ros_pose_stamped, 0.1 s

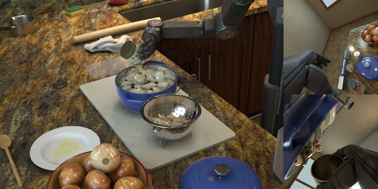R 186 -596 184, 81 -58 -11, 59 80 11, 60, tips 15 5 105, 18 78 106, 3 77 105, -11 76 102, -23 73 92. L 402 -82 600, 0 0 -100, -100 0 0, 81, tips 13 10 103, 18 -89 104, 3 -90 105, -11 -90 102, -24 -88 86. Camera 1559 -98 890, -81 -28 -52, -30 95 -5
right_pose: {position: {x: 0.1862, y: -0.5957, z: 0.1844}, orientation: {x: 0.264, y: 0.697, z: -0.169, w: 0.645}}
right_gripper: {position: 0.0597}
right_thumb: {thumb_x: 0.0151, thumb_y: 0.0051, thumb_z: 0.1048}
right_index: {index_x: 0.0176, index_y: 0.0775, index_z: 0.1057}
right_middle: {middle_x: 0.0029, middle_y: 0.0773, middle_z: 0.1050}
right_ring: {ring_x: -0.0111, ring_y: 0.0761, ring_z: 0.1018}
right_little: {little_x: -0.0234, little_y: 0.0726, little_z: 0.0922}
left_pose: {position: {x: 0.4024, y: -0.0815, z: 0.5996}, orientation: {x: 0.707, y: -0.707, z: -0.001, w: 0.000}}
left_gripper: {position: 0.0806}
left_thumb: {thumb_x: 0.0126, thumb_y: 0.0103, thumb_z: 0.1033}
left_index: {index_x: 0.0177, index_y: -0.0890, index_z: 0.1043}
left_middle: {middle_x: 0.0033, middle_y: -0.0895, middle_z: 0.1053}
left_ring: {ring_x: -0.0105, ring_y: -0.0901, ring_z: 0.1021}
left_little: {little_x: -0.0236, little_y: -0.0879, little_z: 0.0857}

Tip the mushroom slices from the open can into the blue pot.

right_pose: {position: {x: 0.1862, y: -0.5955, z: 0.1845}, orientation: {x: 0.264, y: 0.697, z: -0.169, w: 0.645}}
right_gripper: {position: 0.0449}
right_thumb: {thumb_x: 0.0154, thumb_y: 0.0381, thumb_z: 0.0987}
right_index: {index_x: 0.0174, index_y: 0.0617, index_z: 0.1057}
right_middle: {middle_x: 0.0030, middle_y: 0.0656, middle_z: 0.1040}
right_ring: {ring_x: -0.0107, ring_y: 0.0717, ring_z: 0.1019}
left_pose: {position: {x: 0.4025, y: -0.0813, z: 0.5995}, orientation: {x: 0.707, y: -0.707, z: -0.002, w: 0.000}}
